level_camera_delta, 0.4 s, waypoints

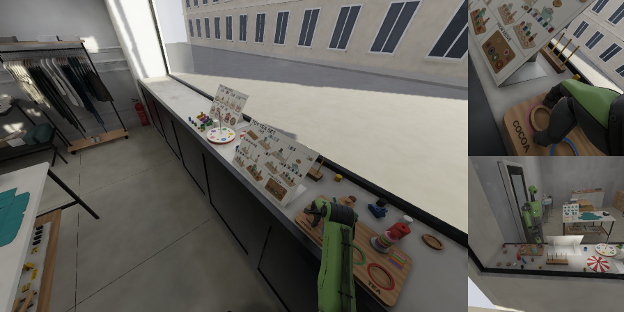R 349 637 357, 0 100 0, 40 -1 91, 59, tips 15 9 125, 24 83 126, 6 83 125, -10 43 56. Base. Camera 672, 0 63 77, 100 0 0

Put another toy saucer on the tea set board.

R500500500500500500509t500496500i500506500m500505500r500497509 B500500500
